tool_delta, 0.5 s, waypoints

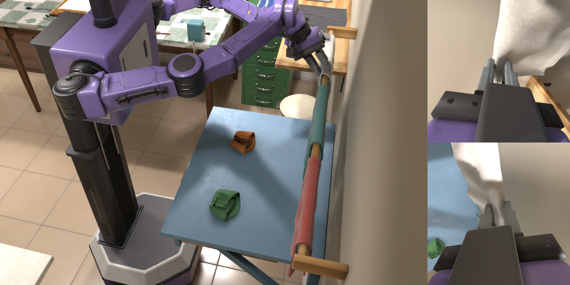R 304 701 1029, 58 80 -15, 77 -60 -20, 21. L 343 710 1204, 94 23 -25, -23 97 6, 20. Base. Camera 1865, -2 70 72, 100 3 0

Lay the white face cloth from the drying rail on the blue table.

R500499496499500500494 L500499495502500500494 B500500500
